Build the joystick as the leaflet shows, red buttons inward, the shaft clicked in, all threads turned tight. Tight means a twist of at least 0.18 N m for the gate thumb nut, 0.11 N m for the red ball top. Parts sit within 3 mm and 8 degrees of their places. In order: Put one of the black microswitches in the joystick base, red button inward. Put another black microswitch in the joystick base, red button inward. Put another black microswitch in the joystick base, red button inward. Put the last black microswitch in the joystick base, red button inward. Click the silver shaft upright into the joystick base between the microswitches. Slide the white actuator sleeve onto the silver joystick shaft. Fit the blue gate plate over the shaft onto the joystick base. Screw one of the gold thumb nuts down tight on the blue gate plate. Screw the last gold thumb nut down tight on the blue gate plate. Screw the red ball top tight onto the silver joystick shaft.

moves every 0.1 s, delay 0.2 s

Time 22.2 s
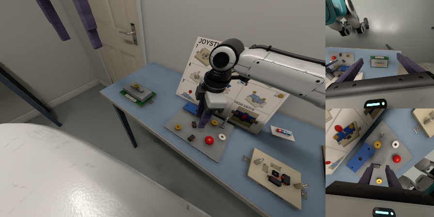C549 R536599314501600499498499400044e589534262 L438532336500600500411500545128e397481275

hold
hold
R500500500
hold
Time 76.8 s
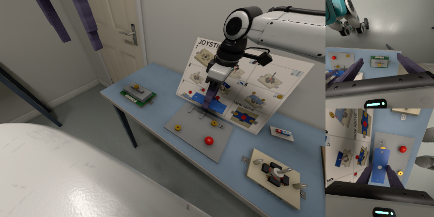C549 R549585323500600501438501421051e591516257 L438533336500600500411500545128e396481275

R532501456e539498463
R532501457e535499461
R533501457e532501459
R533501456e529502457
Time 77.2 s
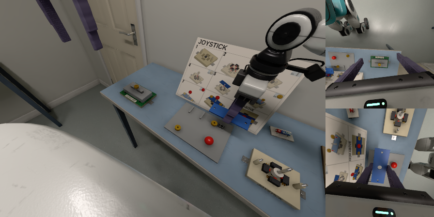C549 R563585304500600501438501421051e609514240 L438533336500600500411500545128e396481275

R533501456
R532501457
R532501458
R530502460
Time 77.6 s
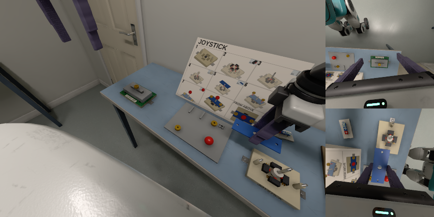C549 R578585285500600501438500422051e621516220 L438533336500600500411500545128e396481275

R525506466
R520510474e506508470
R512511485
R505510494
